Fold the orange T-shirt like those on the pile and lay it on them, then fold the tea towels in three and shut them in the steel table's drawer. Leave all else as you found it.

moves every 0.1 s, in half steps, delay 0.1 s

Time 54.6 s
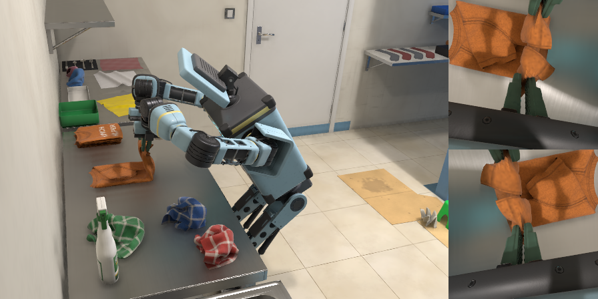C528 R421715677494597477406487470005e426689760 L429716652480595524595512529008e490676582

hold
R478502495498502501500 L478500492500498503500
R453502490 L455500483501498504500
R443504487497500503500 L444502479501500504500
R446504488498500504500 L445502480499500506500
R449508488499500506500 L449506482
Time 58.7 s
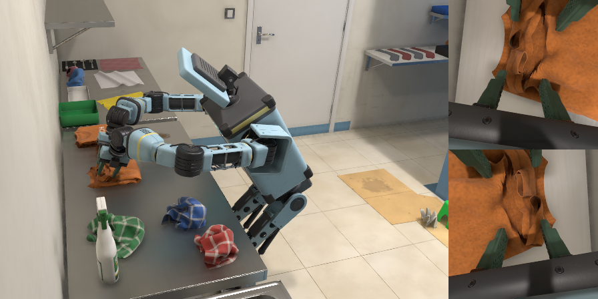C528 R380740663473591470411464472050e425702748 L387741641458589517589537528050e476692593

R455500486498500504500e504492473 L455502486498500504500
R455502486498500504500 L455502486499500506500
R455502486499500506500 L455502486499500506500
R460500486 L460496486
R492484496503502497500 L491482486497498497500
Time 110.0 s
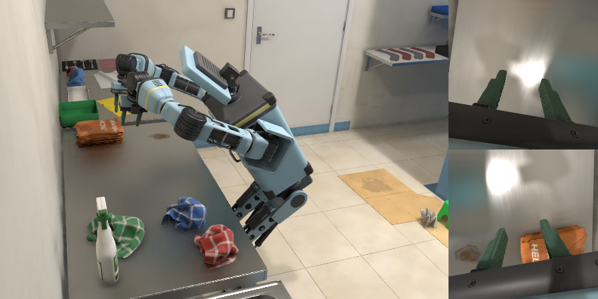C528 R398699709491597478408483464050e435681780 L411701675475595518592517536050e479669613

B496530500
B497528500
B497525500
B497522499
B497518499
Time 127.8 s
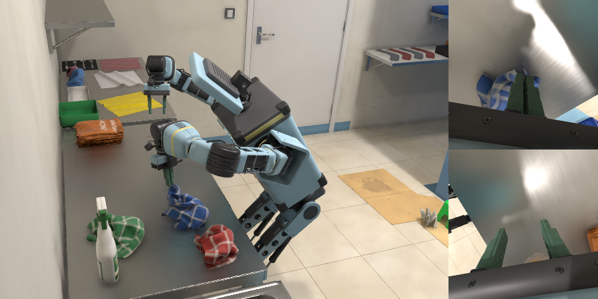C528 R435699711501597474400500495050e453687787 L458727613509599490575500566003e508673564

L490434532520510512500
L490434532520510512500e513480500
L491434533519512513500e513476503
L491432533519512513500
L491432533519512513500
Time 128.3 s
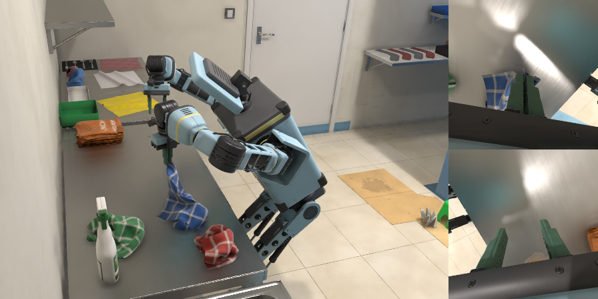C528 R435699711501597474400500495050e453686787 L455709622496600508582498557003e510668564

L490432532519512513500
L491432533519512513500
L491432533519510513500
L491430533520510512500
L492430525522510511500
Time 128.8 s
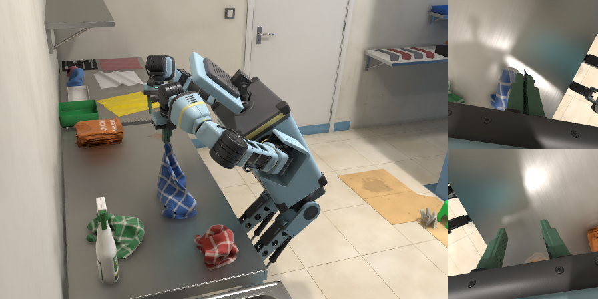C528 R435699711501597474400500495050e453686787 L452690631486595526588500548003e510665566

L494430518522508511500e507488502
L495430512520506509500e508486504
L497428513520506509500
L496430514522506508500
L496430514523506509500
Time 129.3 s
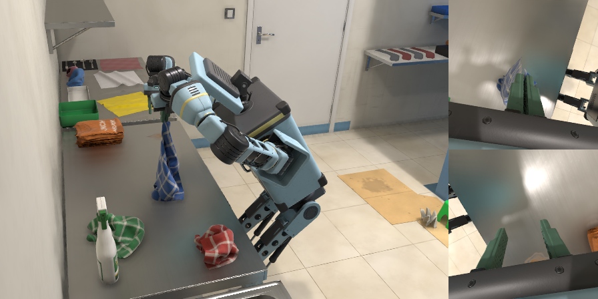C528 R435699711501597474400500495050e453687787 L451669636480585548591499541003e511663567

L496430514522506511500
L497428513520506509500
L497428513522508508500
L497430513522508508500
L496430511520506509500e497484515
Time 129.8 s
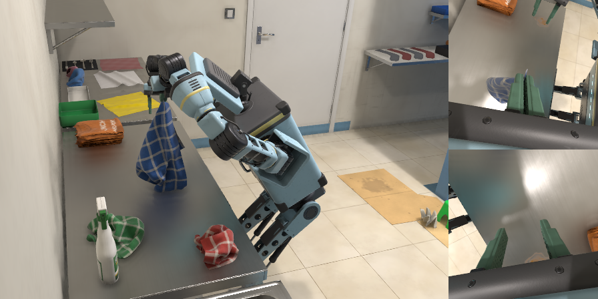C528 R435699711501597474400500495050e453686787 L450651639477573564593499536003e510660570

L497426513520506509500e501482517
L497428513520506509500
L496434511520506509500
L496458508515504506500
L500486503
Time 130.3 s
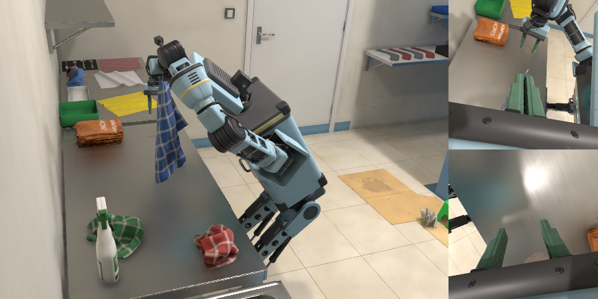C528 R435699711501597474400500495050e453686787 L449632642475558577595500530003e508657575

hold
hold
hold
hold
hold
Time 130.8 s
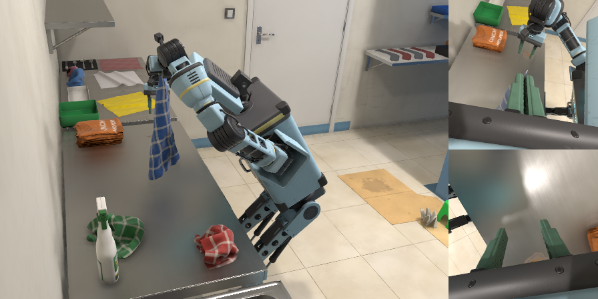C528 R435699711501597474400500495050e453686787 L449632642475557578595500530003e509657575

hold
hold
hold
hold
hold
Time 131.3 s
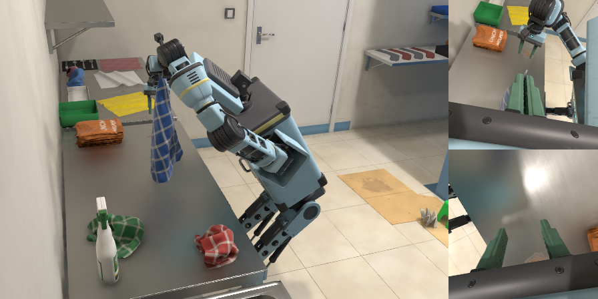C528 R435699711501597474400500495050e453687787 L449632642475557578595500530003e509657575

hold
hold
hold
hold
hold
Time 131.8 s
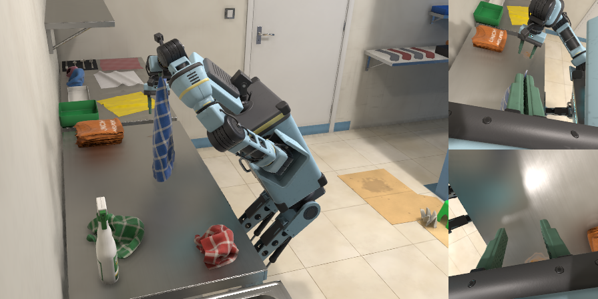C528 R435699711501597474400500495050e453687787 L449632642475557578595500530003e509657575

hold
hold
hold
hold
hold
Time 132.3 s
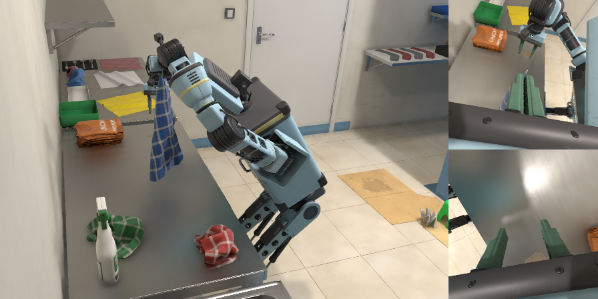C528 R435699711501597474400500495050e453687787 L449632642475557578595500530003e509657575

hold
hold
hold
hold
hold
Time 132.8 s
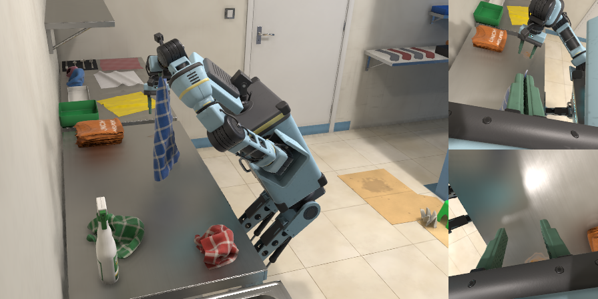C528 R435699711501597474400500495050e453687787 L449632642475557578595500530003e509657575

hold
hold
hold
hold
R502494490492502499500 L493500498500496500500
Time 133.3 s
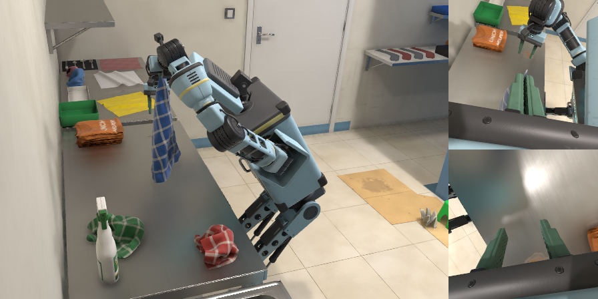C528 R435699711501597474400500495050e453687787 L449632642475557578595500530003e509657575

R506490479484504500500 L487500497500492500500
R508488472480504501500e506498508 L483500496500490500500
R509484470477502501500 L483500496500490500500
R509482467474504500500 L481500495500488500500
R511482466474504500500 L479498494500486500500
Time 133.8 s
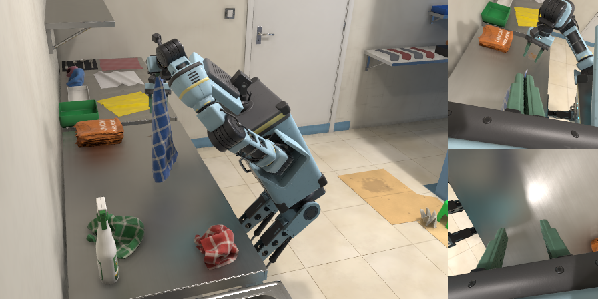C528 R437696703499590457400499499050e454687789 L445632640468557575592500539003e509656575

R511480463473504502500 L478500495500486500500
R511478463472504500500 L478500495500486500500
R512478461470506501500 L478500492500484500500
R511478460469506500500 L478500492498484501500
R511476460469504500500 L476500493498484501500
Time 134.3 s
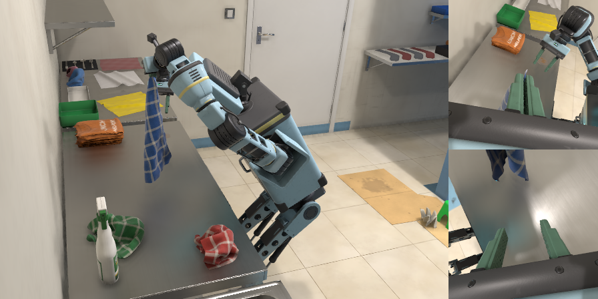C528 R440690693496575434400498504050e455691791 L438632639458558570586500551003e510655576

R512478461470504501500 L476500493501484502500
R512476461470506501500e507508512 L475500492501484502500e496500501
R511478463470506501500 L477500491500484500500e491502505
R511478466470504501500 L479500494500486500500
R509478467472504500500 L479500494500486500500
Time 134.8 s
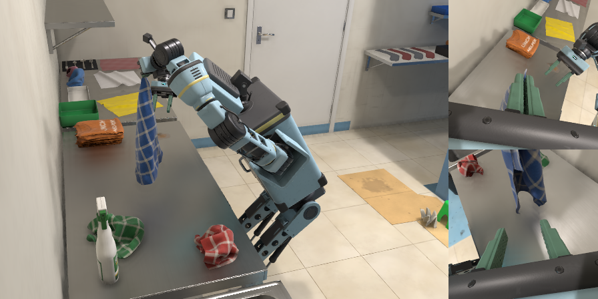C528 R442684683492557418400498509050e456693793 L433632637449558564578500562003e509655577

R509480470474504500500 L482498494500488500500
R510480471477504501500 L482500494500488500500
R507482474480504501500 L482500494500488500500
R505486478483502501500 L486500496500490500500
R503492487487500500500 L493500498
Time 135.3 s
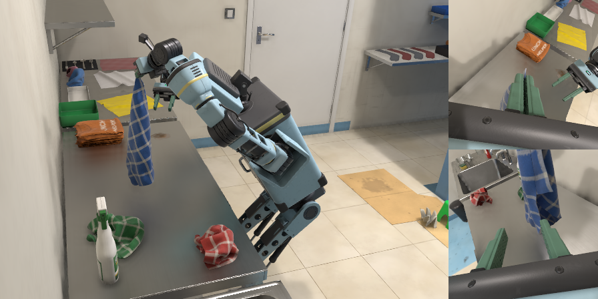C528 R445679675489538408401500512050e455696792 L428632635442558558571500571003e509653578

hold
hold
hold
hold
R500500500
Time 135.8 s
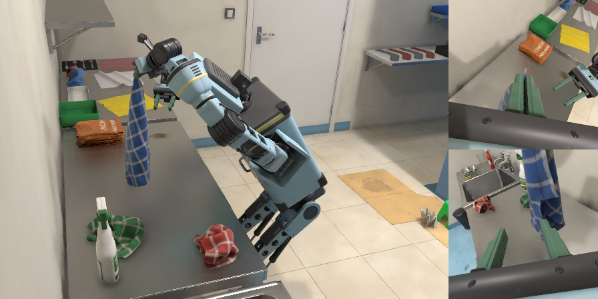C528 R445678675489534407401500512050e455696793 L427632635442558557570500571003e509653578

hold
hold
hold
hold
hold
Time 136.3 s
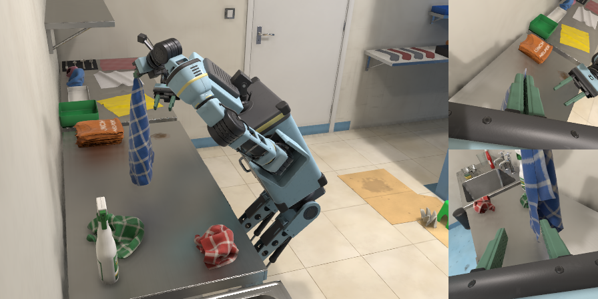C528 R445678675489534407401500512050e455696793 L427632635442558557570500571003e509653578

hold
hold
hold
hold
hold
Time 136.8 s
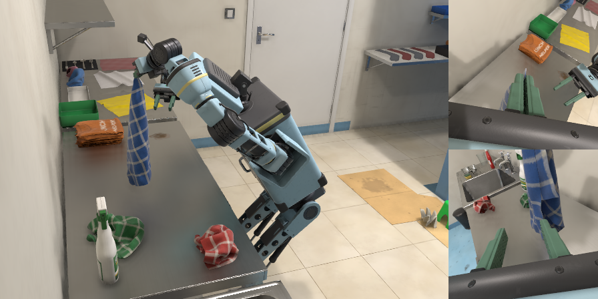C528 R445678675489534407401500512050e455696793 L427632635442558557570500571003e509653578

hold
hold
hold
hold
hold
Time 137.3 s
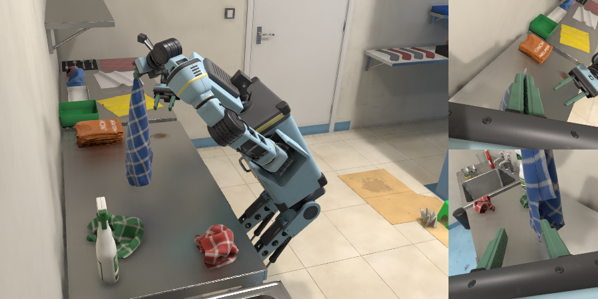C528 R445678674489534407401500512050e455696793 L427632635442558557570500571003e509653578

hold
hold
hold
hold
hold
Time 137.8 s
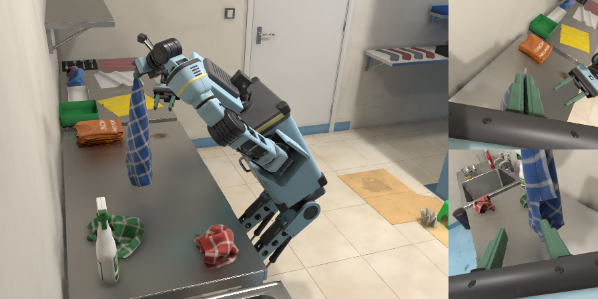C528 R445678674489534407401500512050e455696793 L427632635442558557570500571003e509653578

hold
hold
hold
hold
hold
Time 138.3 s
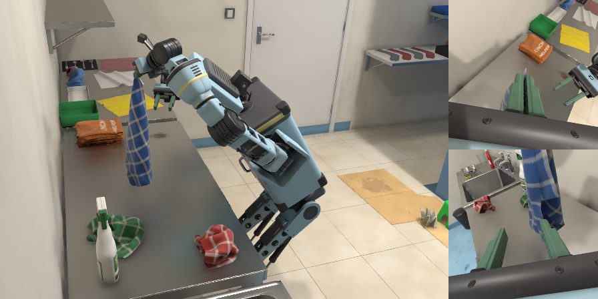C528 R445678675489534407401500512050e455696793 L427632635442558557570500571003e509653578

hold
hold
hold
hold
hold
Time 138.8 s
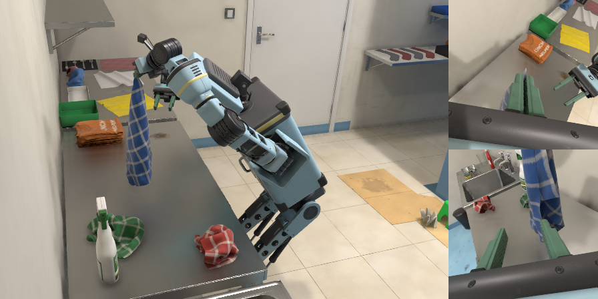C528 R445678675489534407401500512050e455696793 L427632635442558557570500571003e509653578

hold
hold
hold
hold
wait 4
R489500493501492502495
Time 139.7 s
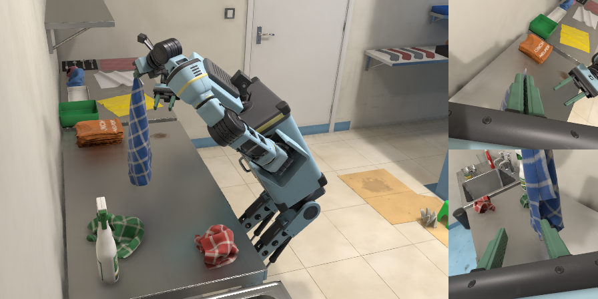C528 R445678675489534407401500512050e455696793 L427632635442558557570500571003e509653578

R476498486503482500500
R465498482503476500500
R459500479503474500500e472508456
R458498477503472500500e470510447 Le494506499
R458498477504470502500e465512435
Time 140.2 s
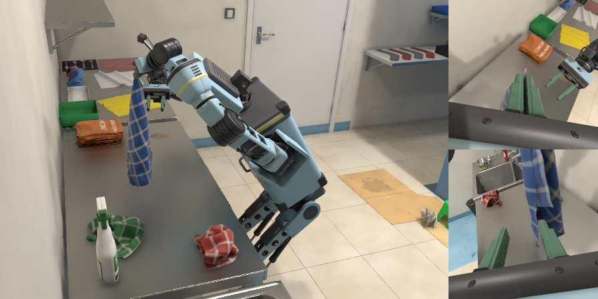C528 R436677670509537407400500491045e448699782 L427632635441558557570500571003e508654578

R455498477504468502500e467510431
R457498479503468500500
R458498480503470500500
R461498480504474502500
R465498482504476502500
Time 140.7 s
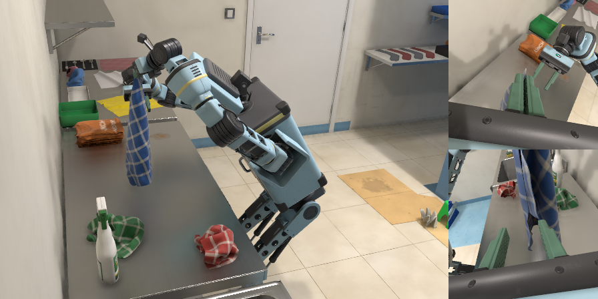C528 R424677664534540415407500462045e440700762 L427632635442558557570500571003e508654578

R470498486503480500500
R484498493
R496500498500498500500
hold
hold
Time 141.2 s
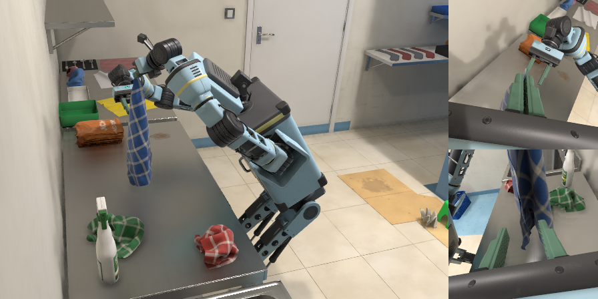C528 R420677663542541419411500454045e439698754 L427632635442558557570500571003e508654578

hold
hold
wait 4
R504506489500500500491
R511510478
R514514470
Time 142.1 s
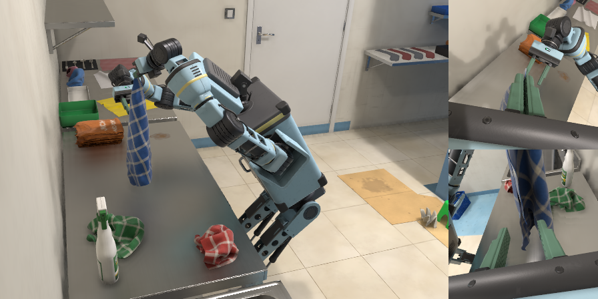C528 R420677661542541419411500454036e439698753 L427632635442558557570500571003e508654578

R517514468e499502493
R517516468
R516514469
R514516470
R513512474
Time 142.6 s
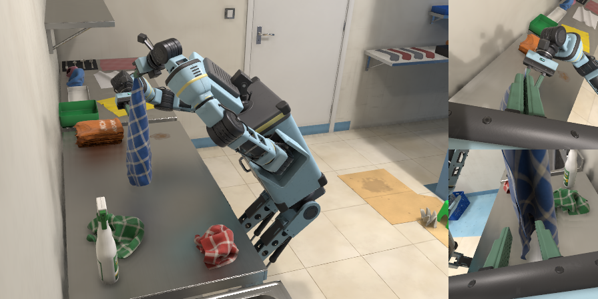C528 R425681653542541419411500454036e438700750 L427632635442558557570500571003e508654578

R507508486
hold
hold
R500498500
hold
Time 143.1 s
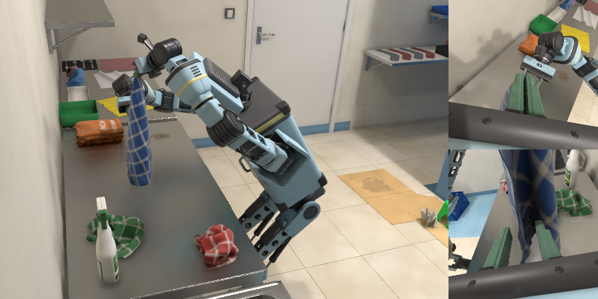C528 R426683650542541419411500454036e438701749 L427632635442558557570500571003e508654578

hold
R500500500500500500488
hold
hold
hold
R500500500500500500488
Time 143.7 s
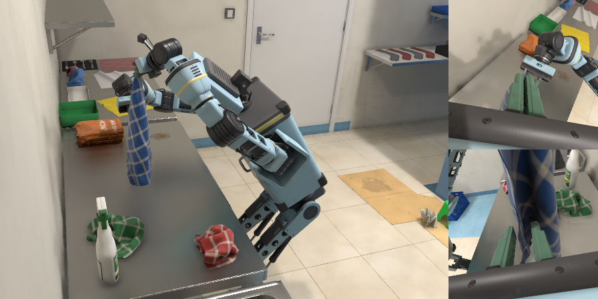C528 R426683650542541419411500454024e438700749 L427632635442558557570500571003e508654578

hold
hold
hold
R500500500500500500488
hold
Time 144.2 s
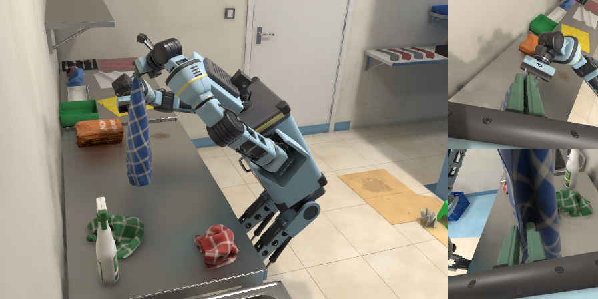C528 R426683650542541419411500454002e438700749 L427632635442558557570500571003e508654578

hold
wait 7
R500488513505502503500 L505504496499506498500
R499474524509504505500 L511508491497510497500
R498468530512504505500 L514512489497512497500
R498468530512504505500 L515510490496514498500
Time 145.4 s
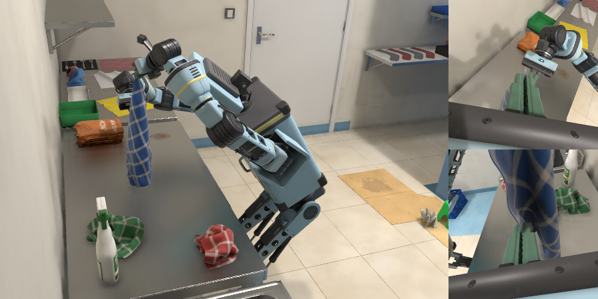C528 R426679653540545420410500456002e439696751 L429633634445559559573500568003e508655577

R498468530512504505500 L512512490496514498500
R498468530512504505500 L512512490497512497500
R498470530512504505500 L511512488497512497500
R498470530512504505500 L514510489497512497500
R498468530512504505500e511458507 L514510489496512495500
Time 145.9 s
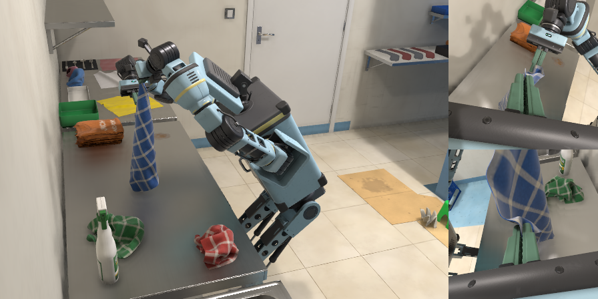C528 R426671661534556425409500459002e440686753 L432636631454562564581500558003e507657576

R499468527512504505500 L514512489495514497500
R502468522514506507500 L515514493496514498500
R504466515514506507500 L517514489496512498500
R505464512515504506500 L518516488496512498500
R505464512515504506500 L518516488496514498500
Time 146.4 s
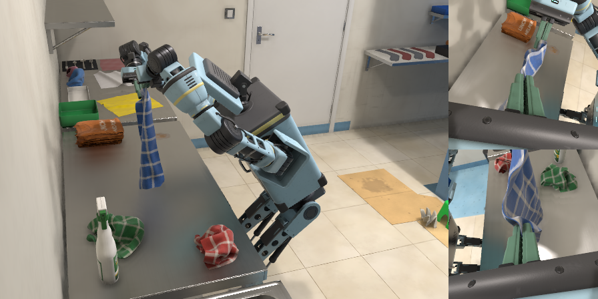C528 R426662668528567431407500463002e444675751 L436640628463565566588500548003e507660574

R506464513515506506500 L517516489495514497500
R506464513515506506500 L517516489495512497500
R506464513515504506500 L518516490496512498500
R506464513515504506500 L518516488496514498500
R506464513515506506500 L518516488496514498500
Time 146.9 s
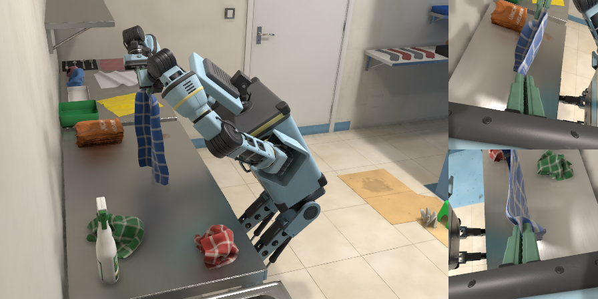C528 R428652671521577440406500467002e449663746 L441644625473569567593500537003e507662572

R506466513514506504500 L517514489496512498500
R502478509508502504500 L511510494
L503504497499502498500
hold
L499500498
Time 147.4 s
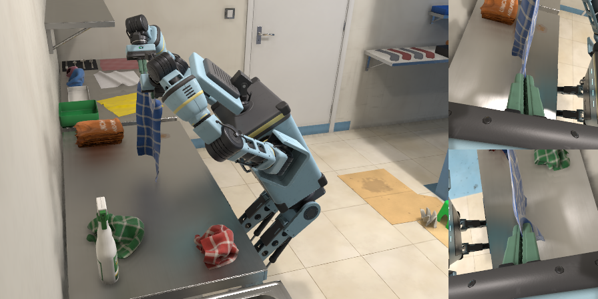C528 R428646673517582446405500469002e452658742 L444647624478570568595500530003e507663571

hold
hold
hold
hold
hold
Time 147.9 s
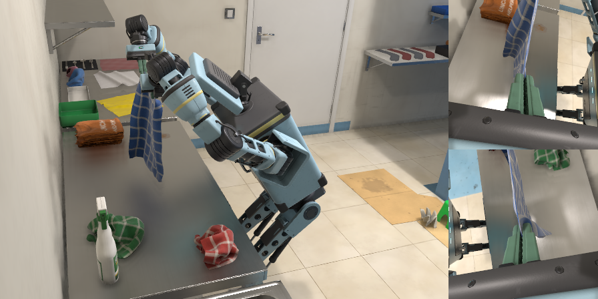C528 R428646673517582446405500469002e452658742 L444647624479570568595500530003e507663571

hold
hold
hold
hold
hold
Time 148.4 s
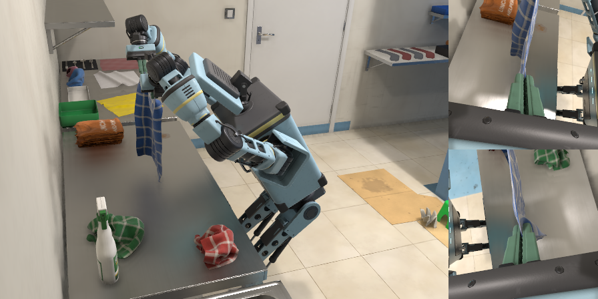C528 R428646673517582446405500469002e452658742 L444647624479570568595500530003e507663571

hold
hold
hold
hold
hold
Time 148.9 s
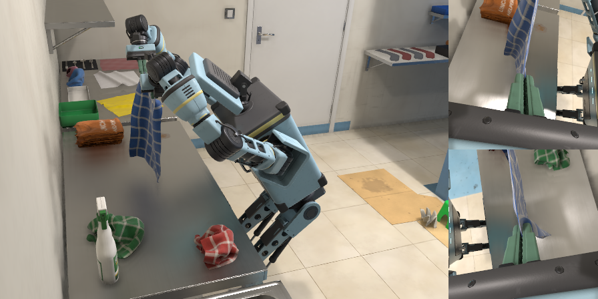C528 R428646673517582446405500469002e452658742 L444647624479570568595500530003e507663571

hold
hold
hold
hold
hold
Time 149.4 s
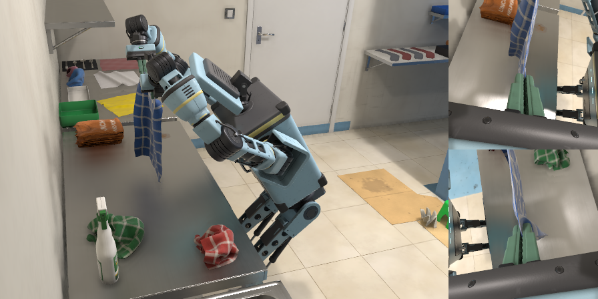C528 R428646673517582446405500469002e452658742 L444647624479570568595500530003e507663571

hold
hold
hold
hold
hold
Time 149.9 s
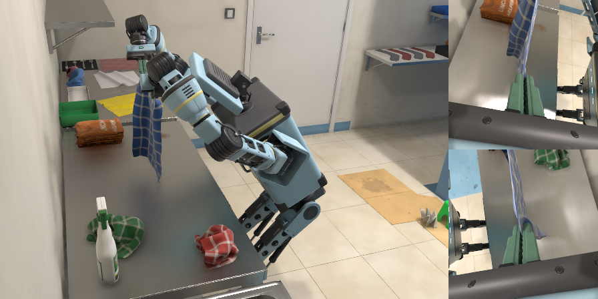C528 R428646673517582446405500469002e452658742 L444647624479570568595500530003e507663571

hold
hold
hold
hold
hold
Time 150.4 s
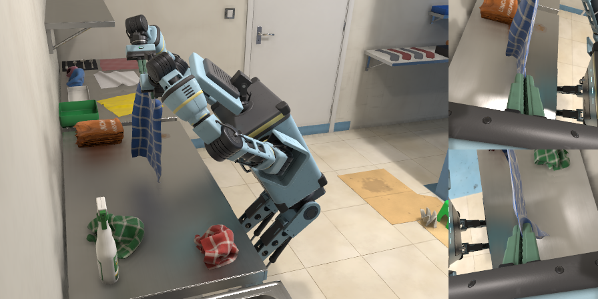C528 R428646673517582446405500469002e452658742 L444647624479570568595500530003e507663571

hold
hold
hold
hold
R492500499502502506500 L491502495498500504500
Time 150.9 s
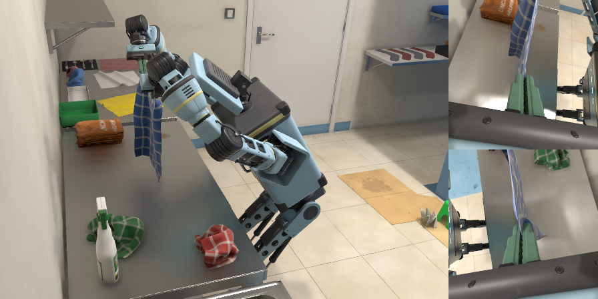C528 R428646673517582446405500469002e452658742 L444647624479570568595500530003e507663571

R481502495505504512500e509488498 L480502491498500510500
R475504492504504515500 L476502489497500513500
R472504492504504517500 L473504489496500514500
R470504491505506519500 L470504488497500515500
R468502490506506521500 L468502490497500518500
